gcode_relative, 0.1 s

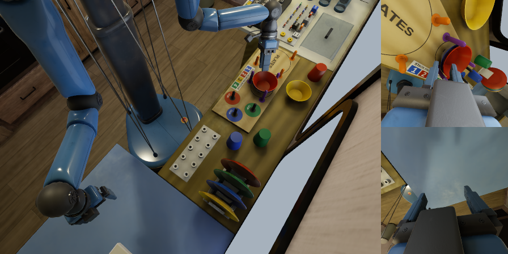R 399 -431 943, 0 0 -100, 0 -100 0, 94. L 357 427 855, 41 -32 -86, 67 -53 52, 30. Base. Camera 644 -232 1671, -32 24 -91, 66 75 -3

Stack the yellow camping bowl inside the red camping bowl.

T2 G91 G1 X10.9 Y9.9 Z6.3
